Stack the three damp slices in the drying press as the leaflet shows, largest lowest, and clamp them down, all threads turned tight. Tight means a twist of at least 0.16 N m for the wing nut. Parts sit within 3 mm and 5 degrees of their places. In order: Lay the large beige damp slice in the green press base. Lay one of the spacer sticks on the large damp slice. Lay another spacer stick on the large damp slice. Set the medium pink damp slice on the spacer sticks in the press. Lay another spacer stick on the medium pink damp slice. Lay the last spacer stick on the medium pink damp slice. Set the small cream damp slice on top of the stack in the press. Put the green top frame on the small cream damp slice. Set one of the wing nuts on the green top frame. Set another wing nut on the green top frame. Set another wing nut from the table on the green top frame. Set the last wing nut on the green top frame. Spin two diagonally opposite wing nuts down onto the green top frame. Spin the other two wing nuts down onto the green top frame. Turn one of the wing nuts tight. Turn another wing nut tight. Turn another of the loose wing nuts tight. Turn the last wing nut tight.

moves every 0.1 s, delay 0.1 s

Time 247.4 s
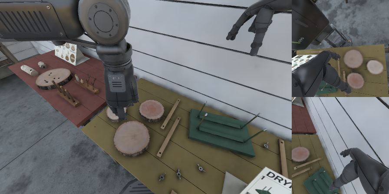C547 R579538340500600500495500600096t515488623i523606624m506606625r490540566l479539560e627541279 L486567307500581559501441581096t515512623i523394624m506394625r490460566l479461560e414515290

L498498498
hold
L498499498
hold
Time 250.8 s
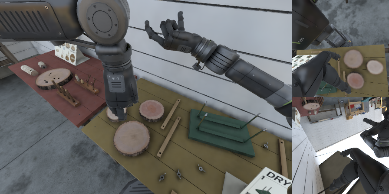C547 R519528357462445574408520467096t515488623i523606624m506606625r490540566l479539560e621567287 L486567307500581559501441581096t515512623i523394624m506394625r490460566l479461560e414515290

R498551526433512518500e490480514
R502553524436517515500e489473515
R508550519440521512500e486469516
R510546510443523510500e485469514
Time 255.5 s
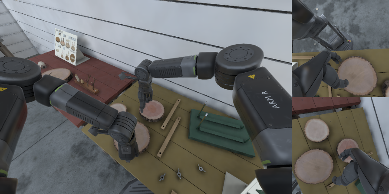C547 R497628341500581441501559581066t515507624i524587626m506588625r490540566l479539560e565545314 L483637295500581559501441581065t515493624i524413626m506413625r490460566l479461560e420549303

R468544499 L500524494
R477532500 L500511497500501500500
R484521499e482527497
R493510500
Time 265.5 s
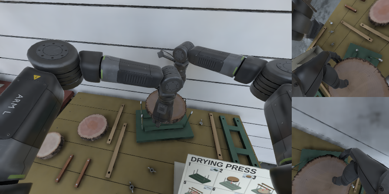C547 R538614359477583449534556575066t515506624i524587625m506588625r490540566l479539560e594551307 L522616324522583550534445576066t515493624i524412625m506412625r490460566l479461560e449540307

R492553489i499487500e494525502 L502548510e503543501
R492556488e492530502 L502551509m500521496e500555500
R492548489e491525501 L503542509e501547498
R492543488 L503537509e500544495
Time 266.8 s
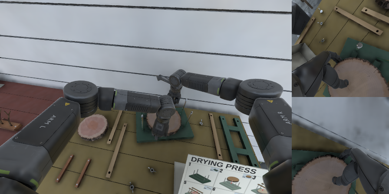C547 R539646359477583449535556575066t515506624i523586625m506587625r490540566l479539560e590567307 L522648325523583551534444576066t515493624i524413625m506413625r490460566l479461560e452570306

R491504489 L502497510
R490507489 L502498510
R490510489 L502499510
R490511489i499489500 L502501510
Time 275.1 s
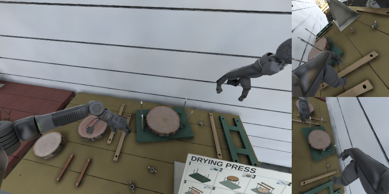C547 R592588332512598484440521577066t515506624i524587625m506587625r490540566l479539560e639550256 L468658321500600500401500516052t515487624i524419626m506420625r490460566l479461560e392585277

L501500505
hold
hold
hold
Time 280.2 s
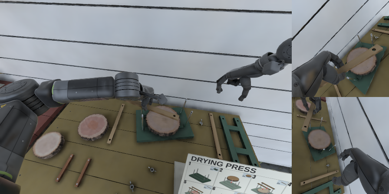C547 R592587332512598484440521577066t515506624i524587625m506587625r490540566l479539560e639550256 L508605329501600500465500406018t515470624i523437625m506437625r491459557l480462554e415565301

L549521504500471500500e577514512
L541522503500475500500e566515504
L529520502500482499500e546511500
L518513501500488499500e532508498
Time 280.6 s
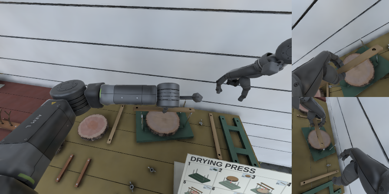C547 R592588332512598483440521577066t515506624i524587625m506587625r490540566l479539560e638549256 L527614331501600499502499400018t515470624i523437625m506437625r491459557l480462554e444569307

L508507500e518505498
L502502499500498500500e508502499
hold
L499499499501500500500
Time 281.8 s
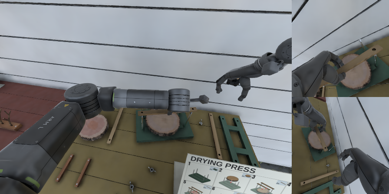C547 R592588332512598484440521577066t515506624i524587625m506587625r490540566l479539560e638549256 L531618332501600500511500401018t515470624i523437625m506437625r491459557l480462554e453572307

hold
L499499498500501500500
L498499497500501499500
hold
hold
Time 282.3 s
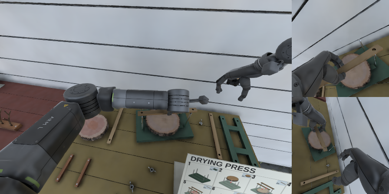C547 R592588332512598484440521577066t515506624i524587625m506587625r490540566l479539560e638549256 L531618331501600500510500400018t515470624i523437625m506437625r491459557l480462554e453572307

hold
L499501499
L499502499
L499503499500501499500
L499502500
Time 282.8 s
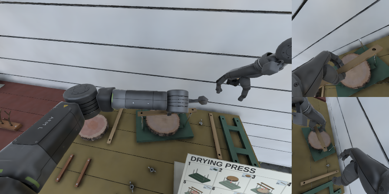C547 R592588332512598484440521577066t515506624i524587625m506587625r490540566l479539560e638549256 L531619331502600500510500400018t515470624i523437625m506437625r491459557l480462554e452573306

L499502499
L499503499
L499504499
L499504499
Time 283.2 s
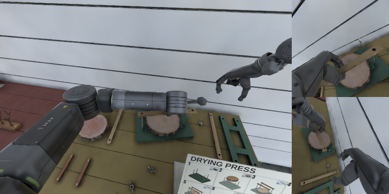C547 R592588332512598484440521577066t515506624i524587625m506587625r490540566l479539560e639549256 L531620331502600500509500400018t515470624i523437625m506437625r491459557l480462554e452574306

L499502499
hold
hold
hold
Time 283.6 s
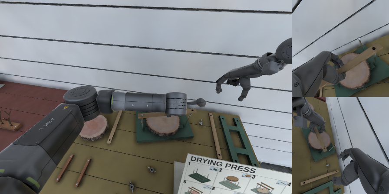C547 R592588332512598484440521577066t515506624i524587625m506587625r490540566l479539560e638549256 L531622331503600500509500400018t515470624i523437625m506437625r491459557l480462554e452575306

L499505499
L499512499501500501500
L499522499
L500529499500500501500
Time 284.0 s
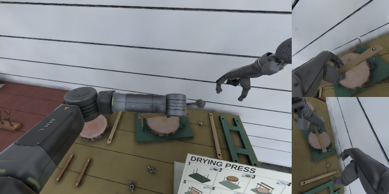C547 R592588332512598484440521577066t515506624i524587625m506587625r490540566l479539560e638549256 L531624331502600500509500400018t516470624i523437625m506437625r491459557l480462554e452576306

L500534499500500501500e505523492
L500535499500500502500e506527489
L500534498e505532486
L499532498e505529486
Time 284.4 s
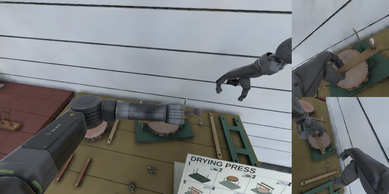C547 R592588332512598484440521577066t515506624i524587625m506587625r490540566l479539560e638549256 L531637331500600500509500400018t516470624i523437625m506437625r491459557l480462554e453584303

L499526499501500501500
L499519499
L500511499
L500505499e502508496
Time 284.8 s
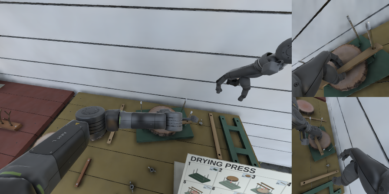C547 R592588332512598484440521577066t515506624i524587625m506587625r490540566l479539560e638549256 L531648331498600501509501400018t516470624i523437625m506437625r491459557l480462554e455593299

L499501499
hold
hold
hold
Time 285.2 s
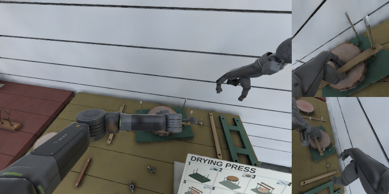C547 R592587332512598484440521577066t515506624i524587625m506587625r490540566l479539560e638549256 L531650331498600501509501400018t516470624i523437625m506437625r491459557l480462554e455595298

Lt500494499i500503499m500503499l499500500
Lt500498500i500501500m500501500l499500500
Lt500501500i500499500m500499500l501500500
Lt500501500i500499500l501500500
Lt500502500i500498500m500498500
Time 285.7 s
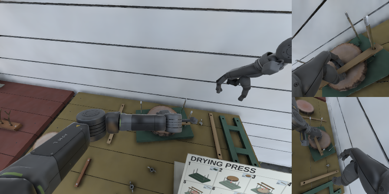C547 R592587332512598484440521577066t515506624i524587625m506587625r490540566l479539560e638549256 L531650331498600501509501400020t516471625i524437626m506437625r491459557l479462554e454595298

Lt500502500i500497500m500497500
Lt500505500i500494500m500494500r500500501l500500501
Lt500506500i500493500m500493500r500501502l500499503
Lr499500504l500500503
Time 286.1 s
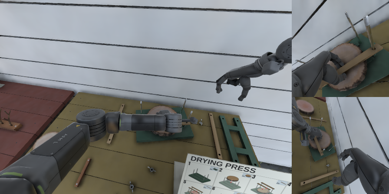C547 R592587332512598484440521577066t515506624i524587625m506587625r490540566l479539560e638549256 L531650331498600501509501400026t516474624i524433625m506433625r491459557l479462554e454595298

Li500497500r500501504
Ll500500502
Lr500500502
L499498499r500500502
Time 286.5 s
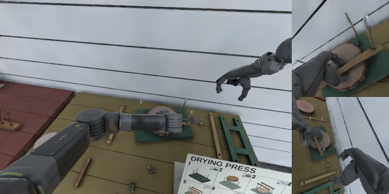C547 R592587332512598484440521577066t515506624i524587625m506587625r490540566l479539560e638549256 L531650331498600501509501400036t515479624i524427625m506428625r491460562l479462558e454595298

L499495499r500500502l501499501
L499490499m501499500r500500502
L499478499r500500502l500499501
L499466499
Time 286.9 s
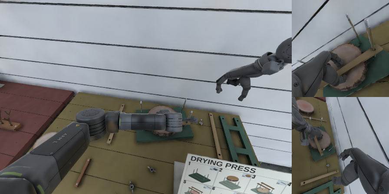C547 R592587332512598484440521577066t515506624i524587625m506587625r490540566l479539560e638549256 L531647331498600501509501400036t515479624i524427625m506427625r490460564l479461559e454594298

L499454500r500500501
L499447499e502469514
L499444499e502452519
L500446499e503448518
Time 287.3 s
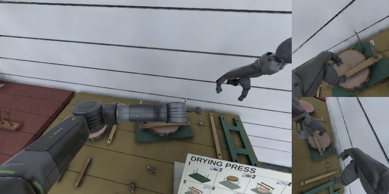C547 R592587332512598484440521577066t515506624i524587625m506587625r490540566l479539560e638550256 L531630331499600501509501400037t515479624i524427625m507427625r490460565l479461559e454587301

L499458499e502456513
L499470498499500500500e502468508
L499484498e502481504
L499493499e502493501
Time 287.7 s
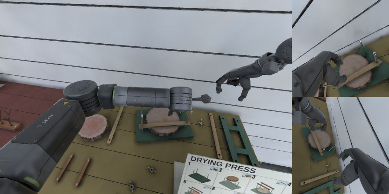C547 R592588332512598483440521577066t515506624i524587625m506587625r490540566l479539560e638549256 L531614331498600501509501400037t515479624i524427625m507427625r490460566l479461559e454570307

hold
hold
hold
L492498500500503500500t500506500i500494500m500495500
L482495502500508500500t500508500i500492500m500492500
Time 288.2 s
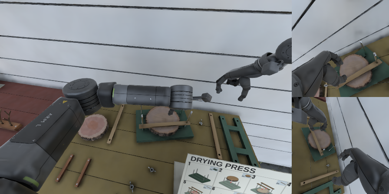C547 R592588332512598484440521577066t515506624i524587625m506587625r490540566l479539560e638549256 L531614331498600500509500400037t515479624i524427625m507427625r490460566l479461559e454568307

L468492506500516500500
L455489508500522499500
L445487510500527499500e423490490
L439486511500531500500e417488481
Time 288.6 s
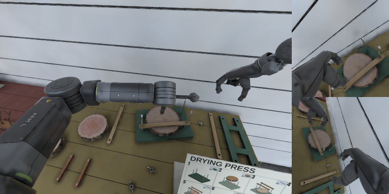C547 R592588332512598484440521577066t515506624i524587625m506587625r490540566l479539560e638549256 L520612333498600500490500401052t515486624i524420625m507419625r490460566l479461559e438567307

L439491511500533500500e420490473
L441501511500533500500e430494468
L447514510500533500500
L452526509500532500500
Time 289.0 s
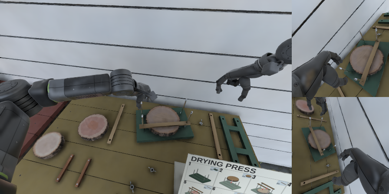C547 R592588332513598483440521577066t515506624i524587625m506587625r490540566l479539560e639549256 L497609337499600500449500414052t515487624i524420625m507419625r490460566l479461559e408563297

L457539508500532500500
L460546508500532500500
L462548508501531500500
L463548508501530500500
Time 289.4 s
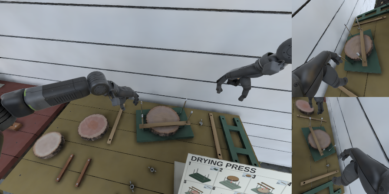C547 R592587332512598484440521577066t515506624i524587625m506587625r490540566l479539560e639549256 L480623341499600500417499445052t515487624i524420625m507419625r490460566l479461559e394567286

L462548507500531500500
L461550507500532500500
L465548506500530500500
L469545505501527500500
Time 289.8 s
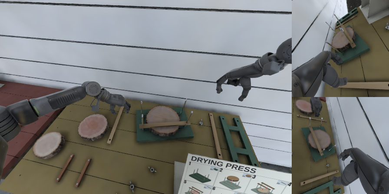C547 R592587332512598484440521577066t515506624i524587625m506587625r490540566l479539560e639549256 L465642344500600500401500483052t515487624i524420625m507419625r490460566l479461559e395577284

L477534504501520500500
L485524502501513500500
L493512500500507500500
hold
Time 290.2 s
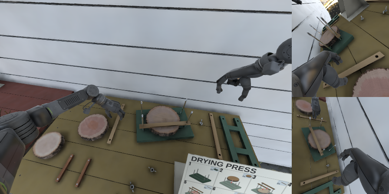C547 R592587332512598484440521577066t515506624i524587625m506587625r490540566l479539560e639549255 L455657346501600500401501512052t515487624i524420625m507419625r490460566l479461559e401585286

L499500500
hold
hold
L499499499
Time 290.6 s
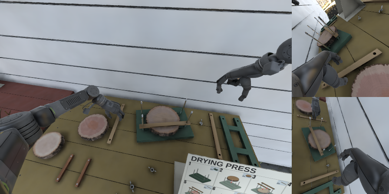C547 R592587332512598484440521577066t515506624i524587625m506587625r490540566l479539560e639549256 L455659346501600500401501514052t515487624i524420625m507419625r490460566l479461559e403586286

Lt500498500i500501500m500501500
L499504499t500492500i500507500m500506500
L500510499501500501500t500487500i500512500m500512500
L501515498t500488500i500512500m500512500
L501516498t500490500i500511500m500512500
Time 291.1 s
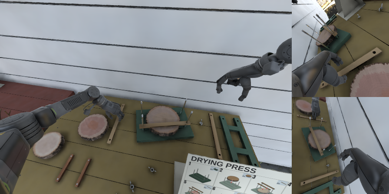C547 R592587332512598484440521577066t515506624i524587625m506587625r490540566l479539560e639549256 L455661346500600500401500514035t515477625i524428626m507427625r490460566l479461559e403587286

L501514499t500494498i500504499m499503499e507504502
L500511499t499501500i500501500m499500500
L499507500t499500500i500501500m500501500
L499505499t501486496i499509498m500508498r500500499l500500499
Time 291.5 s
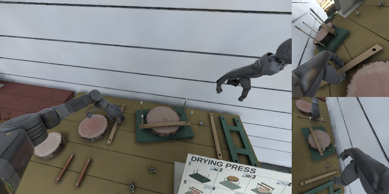C547 R592588332512598484440521577066t515506624i524587625m506587625r490540566l479539560e639550256 L455667346500600500401500514023t515472624i524434625m506433625r490460566l479461559e406589287

L499502499t503470488i498517494m500516494r500500497l501500497
Lt504465484i497518493m499517492
L499500499t503475490i498514495m499512495r500500497l501499497
Lt502483494i498510497m499508497r500500497l501499498
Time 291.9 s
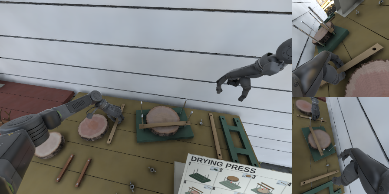C547 R592588332512598484440521577066t515506624i524587625m506587625r490540566l479539560e639550256 L455668346500600501401500514016t515468623i523437625m506437624r491460563l479461557e406590287

Lt502484495i499509497l500500498
Lt502486496i499508498m500507498r500500497l500500498
Lt502487496i499507498m500506498l500500498
Lt502488496m500505498r499499497l500499498
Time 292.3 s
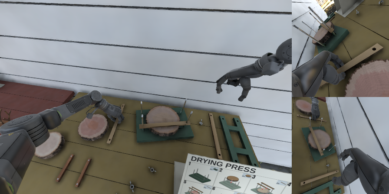C547 R592588332512598484440521577066t515506624i524587625m506587625r490540566l479539560e639550256 L455668346500600501401500514017t515469624i523437625m506437624r491460560l479460554e406590287

Lt502488497i499506498l500499498
hold
Lt501487496i499507498r500499499l500499499
Ll502503502
Lr500499499
Lm500506498
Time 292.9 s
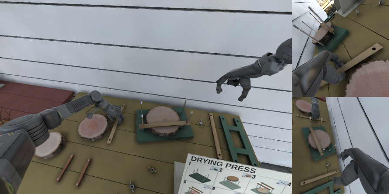C547 R592588332512598484440521577066t515506624i524587625m506587625r490540566l479539560e639550256 L455668346500600501401500514017t515469624i523437625m506437624r490459557l479459552e406590287

hold
Lt502487496
hold
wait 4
L500492499500499500500
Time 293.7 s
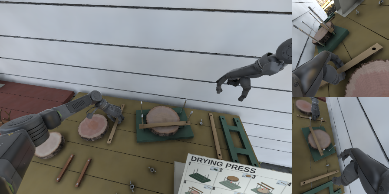C547 R592588332512598484440521577066t515506624i524587625m506587625r490540566l479539560e639550256 L455668346500600501401500514017t515469624i523437625m507437624r490458557l480462554e406590287

L502482499500497500500
L505465500501492500500
L509453500500487500500
L514442500500480499500e474470494
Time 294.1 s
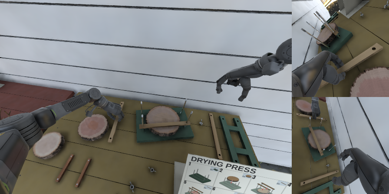C547 R592588332512598483440521577066t515506624i524587625m506587625r490540566l479539560e639550255 L457659346499600501400499507017t515469624i523437625m507437624r490458557l480462554e403587286

L518437500500475499500
L520435500500471499500
L521434500500470499500
L522435500500470499500
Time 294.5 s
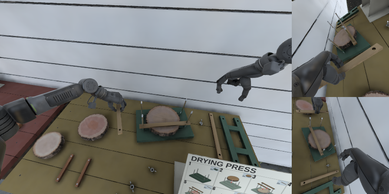C547 R592587332512598484440521577066t515506624i524587625m506587625r490540566l479539560e639550256 L464635347499600501404499472017t515469624i523437625m507437624r490458557l480462554e393574283

L523436500500470499500e497464505
L529444501500469499500
L536454502499469499500
L547470502499469499500
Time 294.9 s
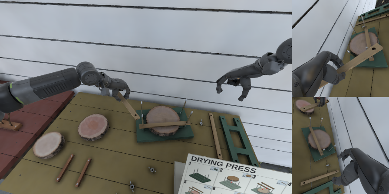C547 R592587332513598484440521577066t515506624i524587625m506587625r490540566l479539560e639549256 L474612348499600501423500436017t515469624i523437625m507437624r490458557l480462554e392560285

L556482504500469499500
L562493505500469500500
L565499505500469499500e571496537
L565507505500469499500
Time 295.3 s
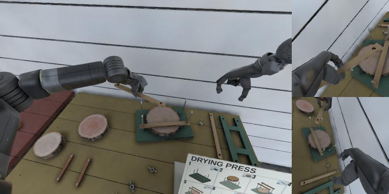C547 R592588332513598483440521577066t515506624i524587625m506587625r490540566l479539560e639549256 L497606350499600500456500410017t515469624i523437625m507437624r490458557l480462554e408556298

L562514504501470499500
L555520503501472500500
L547523502500475500500
L534520502500480500500
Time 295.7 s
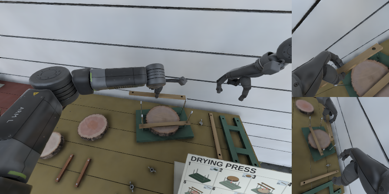C547 R592587332512598484440521577066t515506624i524587625m506587625r490540566l479539560e638549256 L520611352499600501494500400017t515469624i523437625m507437624r490458557l480462554e437558308

L522514501500487499500e538505499
L510507500501493499500e521501499
Le507501499
hold
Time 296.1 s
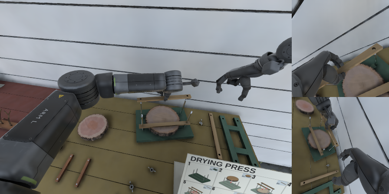C547 R592587332512598484440521577066t515506624i524587625m506587625r490540566l479539560e638549256 L528617353499600501510501401017t515469624i523437625m507437624r490458557l480462554e453561308

hold
hold
L500501500499501500500
L500502501499502500500
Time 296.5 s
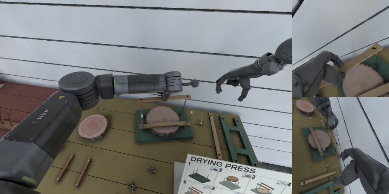C547 R592588332512598484440521577066t515506624i524587625m506587625r490540566l479539560e639549256 L528617353499600501510501401017t515469624i523437625m507437624r490458557l480462554e454562308

hold
hold
hold
hold
L499501498500499499500
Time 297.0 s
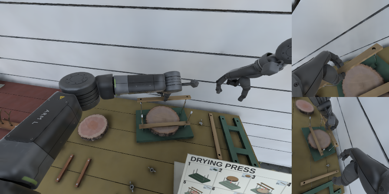C547 R592588332512598483440521577066t515506624i524587625m506587625r490540566l479539560e638549256 L529618353499600500509500400017t515469624i523437625m507437624r490458557l480462554e454563308

L499502498
L498503498
L498502499
L499502499
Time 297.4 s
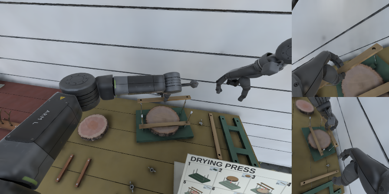C547 R592588332512598484440521577066t515506624i524587625m506587625r490540566l479539560e638549256 L528619353500600500509500400017t515469624i523437625m507437624r490458557l480462554e453564308

L499503499
L499504499
L499504499e502508499
hold
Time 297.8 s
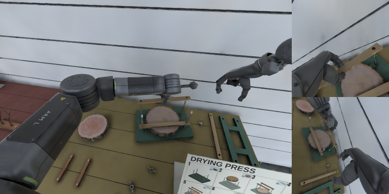C547 R592588332512598484440521577066t515506624i524587625m506587625r490540566l479539560e639549256 L528621353500600500509500400017t515469624i523437625m507437624r490458557l480462554e453565308

hold
L499498499
hold
hold
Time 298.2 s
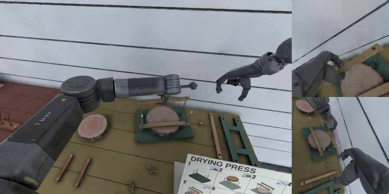C547 R592587332512598484440521577066t515506624i524587625m506587625r490540566l479539560e638549256 L528621353500600500509500400017t515469624i523437625m507437624r490458557l480462554e453566308

L499505499
L499512499
L499522499e503522495
L499529499e503528493
L499535498e504526493
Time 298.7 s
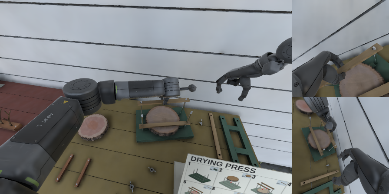C547 R592587332512598484440521577066t515506624i524587625m506587625r490540566l479539560e638549256 L528626354500600500509500400017t515469624i523437625m507437624r490458557l480462554e454570307

L499536499e505522493
L499534499e505526491
L498532499e505527490
L498526498
